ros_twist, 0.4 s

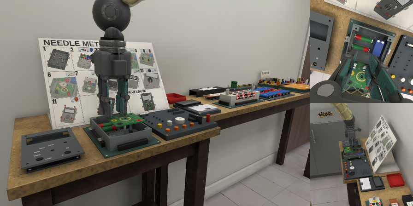R 673 -104 69, 5 -2 -100, -29 -96 0, 29. Camera 268 216 219, 61 -75 -26, -77 -64 2

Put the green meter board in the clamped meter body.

twist: {linear: {x: 0.000, y: 0.007, z: -0.007}, angular: {x: -0.01, y: 0.00, z: -0.02}}
gripper: {position: 0.021}
